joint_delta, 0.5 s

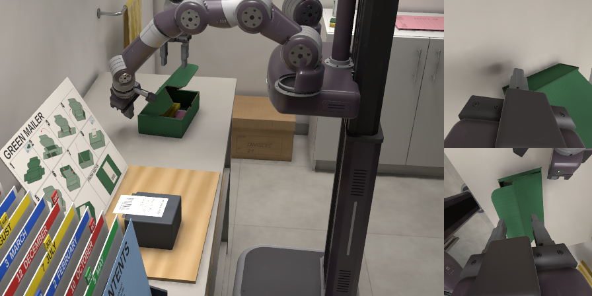R joints -27 20 26 83 1 50 -56, 442 7 217, 1 1 -100, 99 -14 1, 54. L joints -3 55 29 52 44 45 -53, 583 51 53, 8 -50 -86, -42 -80 42, 0. Torso joints 764. Base. Camera 101 1743 881, 9 -87 -48, -99 -12 2

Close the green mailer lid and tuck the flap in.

R484521494479497509489500 L493501504498508497488501 B500500500
